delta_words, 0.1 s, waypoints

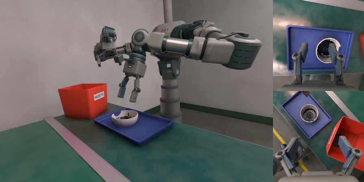R -140 4 758, 6 83 -56, -99 0 -10, 96. L -44 124 527, -33 93 -16, -73 -14 67, 54. Camera 264, -1 19 98, 100 6 0

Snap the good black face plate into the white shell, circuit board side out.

done
